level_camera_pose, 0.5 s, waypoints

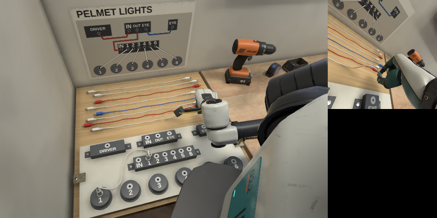R 162 587 536, 8 95 30, -3 -30 95, 2, tips 15 34 124, 16 57 126, 7 44 67, -10 42 59, -22 40 54. Base. Camera 677, 3 74 67, 100 -4 0
R540647384508595530497470595002t500500500i500500500m500500500r500500500l500500500 B500500500

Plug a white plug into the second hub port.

R525642375463588529518476595000t501505499i500496499
